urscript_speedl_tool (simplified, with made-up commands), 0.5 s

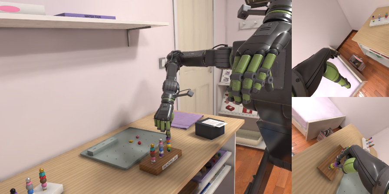R 73 396 965, 0 100 0, -40 0 -92, 0, tips 8 38 125, 23 57 125, 6 45 75, -10 41 67, -21 39 60. L 213 107 459, 0 100 0, 85 0 53, 96, tips 15 12 123, 21 -106 124, 4 -106 125, -13 -107 122, -28 -104 102. Base. Camera 511, -2 22 97, 100 7 0

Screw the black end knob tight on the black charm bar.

right: speedl(in_tool([0.000, 0.000, 0.000, 0.00, 0.00, 0.00]), a=5)
right: rq_move(255)
right: set_thumb([0.009, 0.001, -0.003])
right: set_index([-0.008, -0.001, -0.001])
right: set_middle([0.000, 0.000, 0.000])
right: set_ring([0.000, 0.000, 0.000])
right: set_little([0.000, 0.000, 0.000])
left: speedl(in_tool([0.000, 0.000, 0.000, 0.00, 0.00, 0.00]), a=5)
left: rq_move(0)
left: set_thumb([0.000, 0.000, 0.000])
left: set_index([0.000, 0.000, 0.000])
left: set_middle([0.000, 0.000, 0.000])
left: set_ring([0.000, 0.000, 0.000])
left: set_little([0.000, 0.000, 0.000])
set_base([0.000, 0.000, 0.000])
